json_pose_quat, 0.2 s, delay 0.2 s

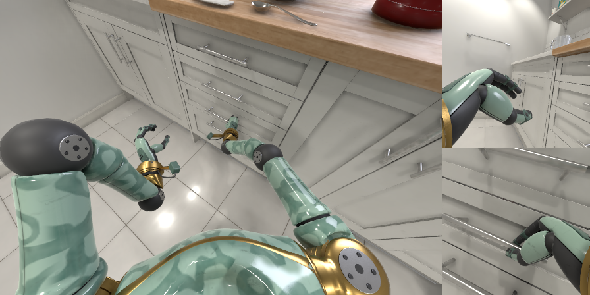R 628 -127 504, 72 4 -70, 58 -59 56, 0, tips 13 33 103, 14 42 104, 5 38 55. L 451 131 680, 86 -37 -34, -50 -71 -49, 35, tips 13 -16 105, 18 -63 105, 4 -63 105. Camera 129 -11 1042, 55 -9 -83, -15 -99 0
{"right": {"position": [0.628, -0.127, 0.504], "rotation": [0.158, 0.818, 0.424, 0.355], "gripper": 0.000, "thumb": [0.013, 0.033, 0.103], "index": [0.014, 0.042, 0.104], "middle": [0.005, 0.038, 0.055]}, "left": {"position": [0.451, 0.131, 0.680], "rotation": [0.040, -0.726, 0.377, -0.574], "gripper": 0.035, "thumb": [0.013, -0.016, 0.105], "index": [0.018, -0.063, 0.105], "middle": [0.004, -0.063, 0.105]}}

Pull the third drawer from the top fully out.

{"right": {"position": [0.585, -0.085, 0.506], "rotation": [0.141, 0.824, 0.423, 0.351], "thumb": [0.015, 0.051, 0.095], "index": [0.019, 0.021, 0.093], "middle": [0.005, 0.038, 0.053]}, "left": {"position": [0.450, 0.131, 0.681], "rotation": [0.040, -0.726, 0.376, -0.574], "thumb": [0.013, -0.015, 0.105], "index": [0.018, -0.064, 0.105], "middle": [0.003, -0.063, 0.105]}}
